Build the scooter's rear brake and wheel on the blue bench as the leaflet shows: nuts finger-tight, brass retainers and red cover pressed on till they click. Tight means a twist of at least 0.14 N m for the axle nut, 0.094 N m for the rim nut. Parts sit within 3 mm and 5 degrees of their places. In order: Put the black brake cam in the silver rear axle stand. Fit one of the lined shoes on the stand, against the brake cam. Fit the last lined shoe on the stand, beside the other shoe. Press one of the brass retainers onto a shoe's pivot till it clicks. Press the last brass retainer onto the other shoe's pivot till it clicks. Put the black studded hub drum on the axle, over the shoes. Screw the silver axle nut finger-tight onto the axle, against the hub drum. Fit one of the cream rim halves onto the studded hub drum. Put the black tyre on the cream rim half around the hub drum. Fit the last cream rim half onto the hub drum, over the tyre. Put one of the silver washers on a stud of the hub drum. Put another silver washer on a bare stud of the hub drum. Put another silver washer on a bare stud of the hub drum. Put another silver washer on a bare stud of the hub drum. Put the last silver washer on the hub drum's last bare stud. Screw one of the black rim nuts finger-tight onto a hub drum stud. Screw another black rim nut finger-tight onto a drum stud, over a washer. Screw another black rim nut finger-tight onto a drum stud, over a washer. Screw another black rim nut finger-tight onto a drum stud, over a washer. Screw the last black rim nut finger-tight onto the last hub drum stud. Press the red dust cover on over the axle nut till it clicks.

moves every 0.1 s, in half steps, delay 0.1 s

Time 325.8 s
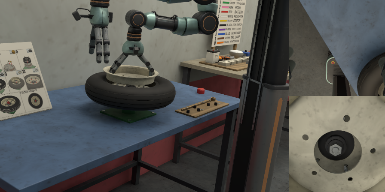C516 R495585644501600500403501477126t500414634i512589640m488589639e570527671 L468550552500600500465500594126t500575645i512426647m488426647e547491564

Rt500461461i500523473
Rt500461461i500523473
Rt500461461i500523473
R506496503t500461460i500523473
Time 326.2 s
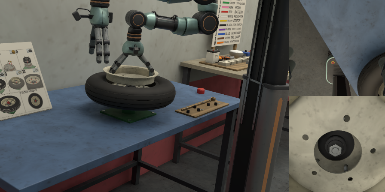C516 R495585644500600500403500477126t500414634i512590640m488589639e570527671 L468550552500600500465500594126t500575645i512426647m488426647e547491564

R510500501t500461460i500523473
R510504501t500461461i500523473
R506504499t500461461i500523473m500539454
R502504500t500461461i500523473
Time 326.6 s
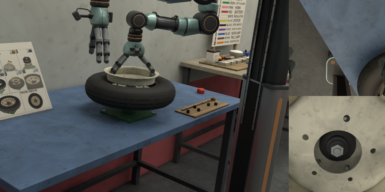C516 R496587644500600500403500477126t500414634i512590640m488589639e571527671 L468550552500600500465500594126t500575645i512426647m488426647e547491564

R502506500t500461461i500523473
R502506500t500461460i500523473
R502506500t500461460i500523473m500539453
R502504500500498502500t500461460i500523473
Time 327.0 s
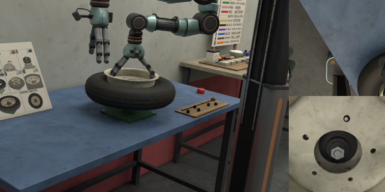C516 R496589644501600500403501477126t500414635i512590640m488590638e571527671 L468550552500600500465500594126t500575645i512426647m488426647e547491564

R502504500t500461460i500523473m500539452
R504506500t500461460i500523473m500539452
R502506500t500461460i500523473m500539451
R502506500t500461460i500523473
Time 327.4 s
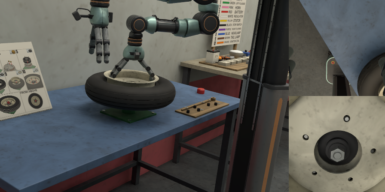C516 R496591644500600500403500477126t500414634i512590640m488590638e571527671 L468550552500600500465500594126t500575645i512426647m488426647e547491564

R502508500500500500500t500461461i500523473m500540451
R500506498t500461461i500523473
R500506498t500461460i500523473
R502504498t500461460i500523473
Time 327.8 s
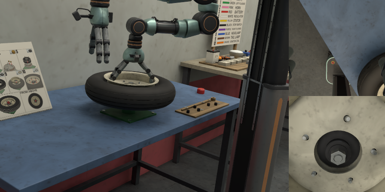C516 R496593644500600500403501477126t500414634i512590640m488590638e571527671 L468550552500600500465500594126t500575645i512426647m488426647e547491564

R502504500t500461461i500523473
R502506500t500461461i500523473
R500506500t500461460i500523473
R500504498t500461460i500523473
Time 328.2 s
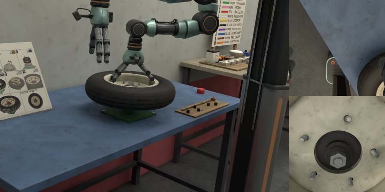C516 R496595644500600500403500477126t500415635i512590640m488590638e570527672 L468550552500600500465500594126t500575645i512426647m488426647e547491564

Rt500461461i500523473
Rt500461461i500523473
Rt500461461i500523473
Rt500461461i500523473
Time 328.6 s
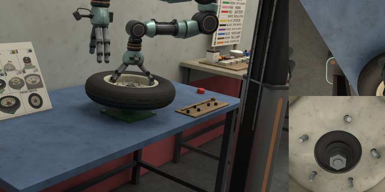C516 R496596644500600500403500477126t500414634i512590640m488590638e570527672 L468550552500600500465500594126t500575645i512426647m488426647e547491564

R502500500t500461461i500523473
Rt500461461i500523473
Rt500461461i500523473
Rt500461460i500523473
Rt500461460i500523473
Rt500461461i500523473
Rt500468473i500512485m500528472
Rt500490498i500496500m500501499
Rt500497502i500494501m500495502
R504500500500502500500t500501504i500494502m500495502
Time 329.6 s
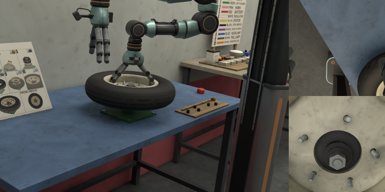C516 R495595644499600500403499477126t500412636i512587641m488587640e570527672 L468550552500600500465500594126t500575645i512426647m488426647e547491564

Rt500496498i500495502m500494502
R506496501t500508503i500487505m500485506
R504494500t500519507i500478507m500477508
R504490500t500519508i500480507m500480507
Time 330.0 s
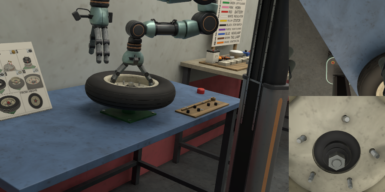C516 R496596644500600500402500478126t500415638i512577644m488577644e570527672 L468550552500600500465500594126t500575645i512426647m488426647e547491564

R502488500t500498501i500509496m500509496
R502482500
R502472500i500518493
R502458500t500496498i500508497
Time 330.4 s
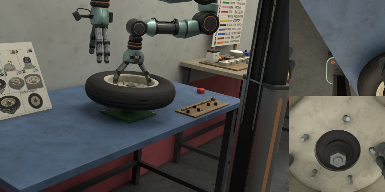C516 R496593644500600500403500478126t500419642i512578644m488578644e571527671 L468550552500600500465500594126t500575645i512426647m488426647e547491564

R502446500i500502499
R502448500
R502458500
R502474500
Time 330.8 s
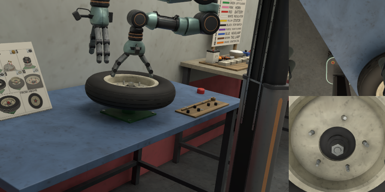C516 R496583644500600500403500478126t500417641i512582642m488582642e572527671 L468550552500600500465500594126t500575645i512426647m488426647e547491564

hold
hold
hold
B500501499
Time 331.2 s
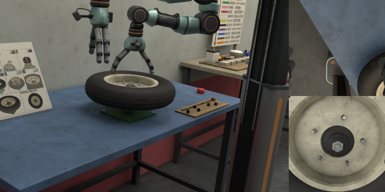C516 R496581644500600500402500478126t500417641i512582642m488582642e571527671 L468550552500600500465500594126t500575645i512426647m488426647e547491564

B501508492
B503519482
B505532469
B508543459
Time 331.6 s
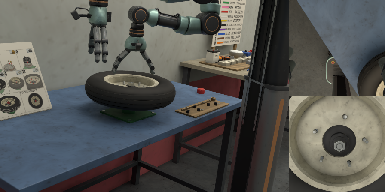C516 R498581644500600500402500483126t500417641i512582642m488582642e575527665 L465550554500600499470501595126t500575645i512426647m488426647e545491560

B510552450
B511559443
B512565437
B513566436
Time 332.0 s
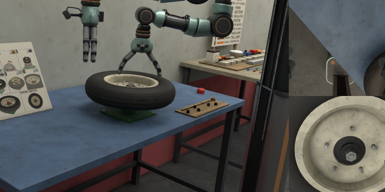C516 R505581636500600500400500498126t500417641i512582642m488582642e584527647 L459550551500600500485500599126t500575645i512426647m488426647e538491548

B514568433
B513564436
B512561440
B511555446
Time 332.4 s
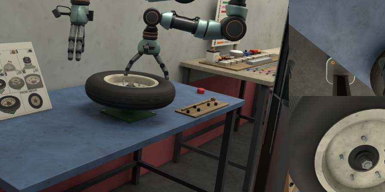C516 R512581628500600500401500517126t500417641i512582642m488582642e591527624 L451550553500600500504500600126t500575645i512426647m488426647e528491535

B509546454
B507536464
B504525476
B502512488
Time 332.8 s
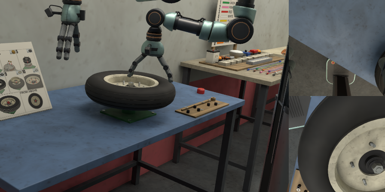C516 R514581622500600500404500527126t500417641i512582642m488582642e594527610 L445550555500600500515500599126t500575645i512426647m488426647e521491528

hold
hold
hold
hold
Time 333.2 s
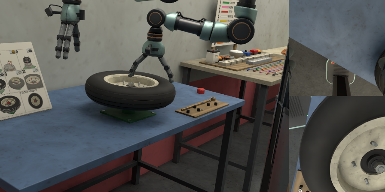C516 R515581623500600500404500528126t500417641i512582642m488582642e594527610 L446550557500600500515500599126t500575645i512426647m488426647e521491528

hold
hold
Rt500501501m500500501
Rt500503502i500497502m500498502
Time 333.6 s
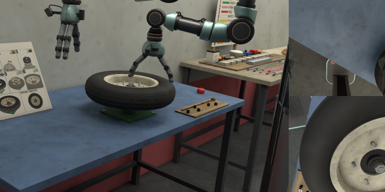C516 R515581622500600500404500528126t500417641i512582642m488582642e594527609 L445550555500600500515500599126t500575645i512426647m488426647e520491528

Rt500506504i500495504m500494504
Rt500507504i500493504m500492504
Rt500506503i500494503
Ri500496502
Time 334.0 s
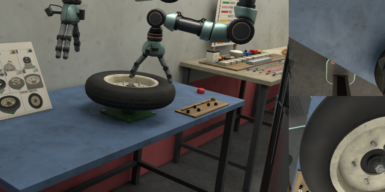C516 R515581623500600500404500528126t500423645i512576646m488575646e594527609 L446550556500600500515500599126t500575645i512426647m488426647e520491528

hold
hold
R509498507t500502500i500498500m500497500
R517498514t500510500i500489500m500489500
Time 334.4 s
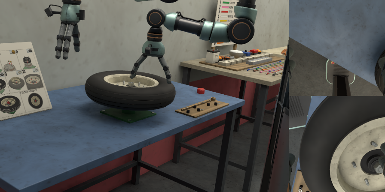C516 R515581623500600500404500528126t500426645i512574647m488574646e594527610 L445550556500600500515500599126t500575645i512426647m488426647e520491528

R524500522500502500500t500512500i500488500m500487500
R531500529t500511500i500489500m500488500
R537498538500504500500t500508500i500489500m500488500
R542500542500504500500t500506500i500489500m500488500
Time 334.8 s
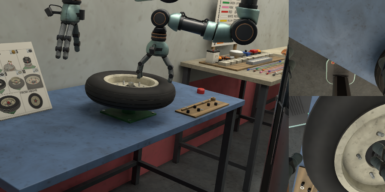C516 R521581629500600500404500529103t500439646i512560647m488559647e600527617 L445550556500600500515500599126t500575645i512426647m488426647e520491528

R542500542500504500500t500505500i500489500m500488500
R544500544t500506500i500489500m500488498
R542500544500504500500t500507500i500489497m500488493
R542500542t500508499i500489492m500487488
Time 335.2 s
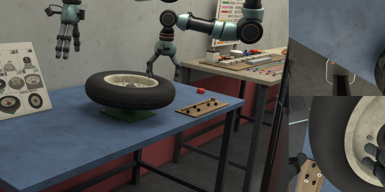C516 R529581638500600500405500532082t500446646i512546646m488543644e609525629 L446550556500600500515500599126t500575645i512426647m488426647e520491528

R544500542500504500500t500509499i500488487m500487486
R544498542t500509496i500488486m500489490
R542498544500504500500t500509493i500489491m500490495 L504498498
R542500544t500509490i500489495m500490498
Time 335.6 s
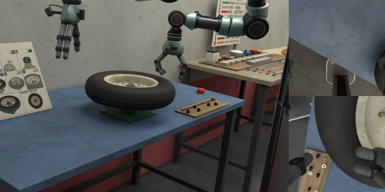C516 R538582647500600500406500534056t500457642i512531632m488528631e618520643 L446550556500600500515500599126t500575645i512426647m488426647e520491528

R542500542500504500500t500513487i500490499m500488500
R544500542t500511491i500488500m500495500
R544498542500504500500t500509494i500495500m500495500
R542498542t500506498i500495500m500496500
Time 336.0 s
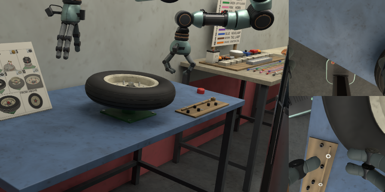C516 R547582657500600500407500536032t500470630i512519631m488519631e625510658 L446550556500600500515500599126t500575645i512426647m488426647e521491528

R544500542500504500500t500505500i500497500
R542504540t500508500m500498500
R539514538500504500500
R533526531t500506500
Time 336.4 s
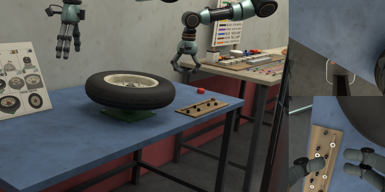C516 R555584666500600500408500539021t500478630i512517631m488516631e630497670 L446550556500600500515500599126t500575645i512426647m488426647e520491528

R524542520500504502500t500504500
R515552511t500500499i500498499m500499499
R509556507500504500500t500503498i500496498m500496498
R508556505t500501499i500499499m500499499
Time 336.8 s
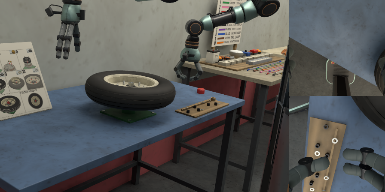C516 R558594669500600499409500541017t500481629i512515630m488515630e630501665 L446550556500600500515500599126t500575645i512426647m488426647e520491528

R508556505502504500500t500504499i500498499m500497499
R510556505t500501501i500502501m500502501
R509556507502504500500
R509556507500504500500
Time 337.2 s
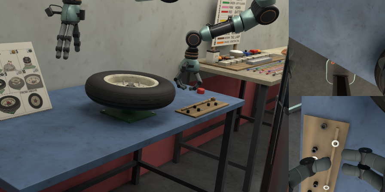C516 R560606671500600500410500543014t500483629i512515630m488515630e628508657 L446550556500600500515500599126t500575645i512426647m488426647e520491528

R508548505
R506542503500502502500
R506532501
R504520500502502500500
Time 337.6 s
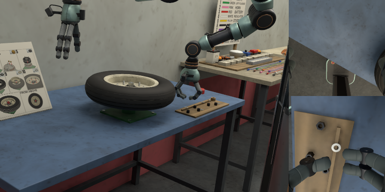C516 R561616672500600499411500545015t500483629i512516630m488516630e625513653 L446550556500600500515500599126t500575645i512426647m488426647e521491528

R504510500
hold
hold
hold
R500504496
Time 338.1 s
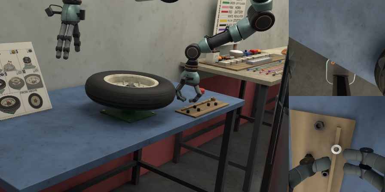C516 R561617672500600500411500545015t500483629i512516630m488516630e624513652 L446550556500600500515500599126t500575645i512426647m488426647e521491528

R499512494
R499516494
R498516496
R500520496
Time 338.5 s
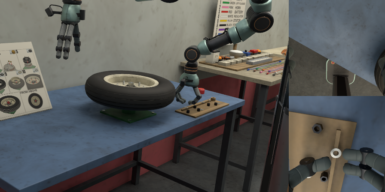C516 R561621672500600500411500545015t500483629i512516630m488516630e622515650 L446550556500600500515500599126t500575645i512426647m488426647e521491528

R500520496
R502514498
R502508498
hold
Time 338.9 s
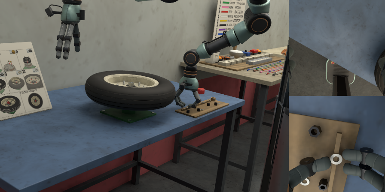C516 R561624671500600500411500545015t500483629i512516630m488516630e620517649 L446550556500600500515500599126t500575645i512426647m488426647e521491528

Rt500504500i500496500m500496500
R502498498t500505500i500495500m500495500
R502498498500502500500t500505500
Rt500504500i500495500m500495500
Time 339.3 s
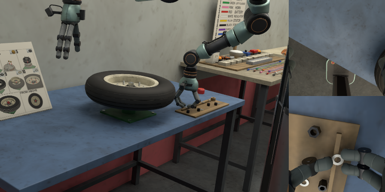C516 R561625671500600500411500546008t500487629i512512631m488512631e619517648 L446550556500600500515500599126t500575645i512426647m488426647e521491528

Rt500499500i500499500m500499500
Rt500501498i500498498m500498498
Rt500503497i500497497m500497497
Rt500504497
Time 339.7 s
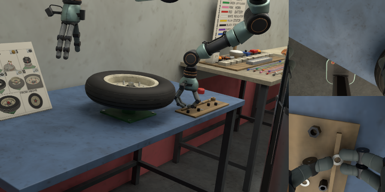C516 R561625671500600500411500546008t500487629i512511630m488511630e619517648 L446550556500600500515500599126t500575645i512426647m488426647e521491528

Rt500505497i500496498m500496498
Rt500505498
hold
R502496498
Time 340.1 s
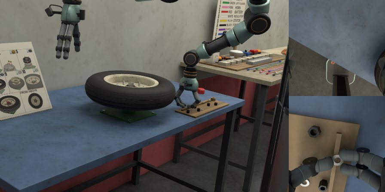C516 R561625671500600500411500546007t500487629i512511630m488512630e619517648 L446550556500600500515500599126t500575645i512426647m488426647e521491528

R502490498
R500480498
R496464496
R490448495
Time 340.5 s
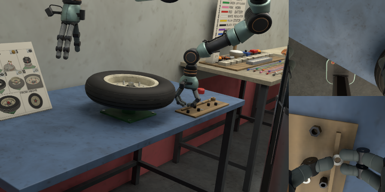C516 R560621671500600500411500546007t500487629i512512630m488512630e622515650 L446550556500600500515500599126t500575645i512426647m488426647e521491528

R480424494500502500500
R471404491
R463392488500502500500
R459396486
